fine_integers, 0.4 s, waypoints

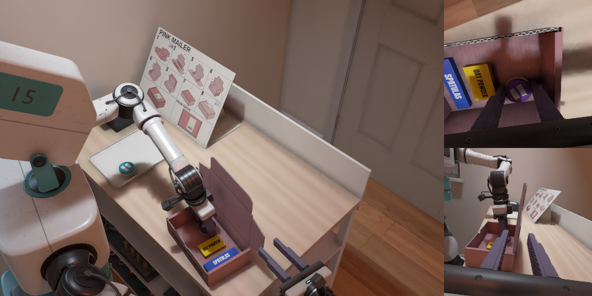R 523 -231 171, -8 99 -14, 100 8 0, 40. L 458 12 21, 20 1 -98, -8 100 0, 53. Base. Camera 63 -796 1274, 34 61 -71, 87 -49 0
52335,-23139,17135,-12498,-13535,-10814,3965,45824,1162,2120,-1227,29414,95,5302,0,0,0

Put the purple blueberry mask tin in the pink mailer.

52339,-23092,17131,-12494,-13532,-10811,3965,45828,1175,2020,-1230,29417,101,6801,0,3,2
